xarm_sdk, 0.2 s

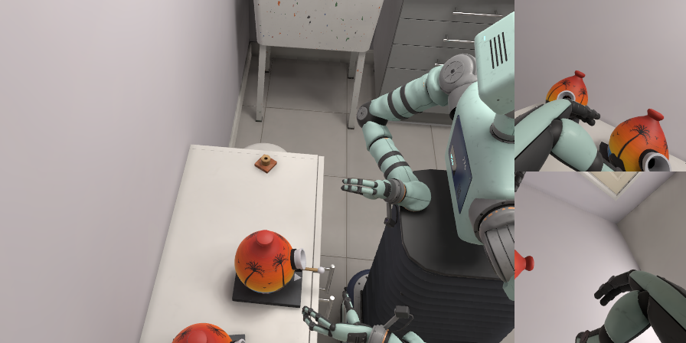R 333 -6 195, 100 -9 -3, 7 47 88, 47, tips 12 9 105, 20 69 105, 6 69 106. L 373 283 147, 50 -83 -26, -87 -48 -11, 81, tips 13 10 103, 18 -89 104, 3 -89 105. Base. Camera 476 755 1188, 6 -62 -78, -100 -10 0
right.set_servo_cartesian([332.9, -5.9, 195.5, 92.0, 28.1, 85.8])
right.set_gripper_position(496)
right.move_thumb(12.5, 9.5, 104.8)
right.move_index(19.8, 69.1, 104.9)
right.move_middle(5.6, 69.1, 105.5)
left.set_servo_cartesian([372.6, 283.0, 147.0, -156.6, -73.6, -83.4])
left.set_gripper_position(850)
left.move_thumb(12.7, 10.3, 103.3)
left.move_index(17.7, -89.4, 104.1)
left.move_middle(3.4, -89.5, 105.3)
base.move(0.0, 0.0, 0.0)

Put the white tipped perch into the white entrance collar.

finish()
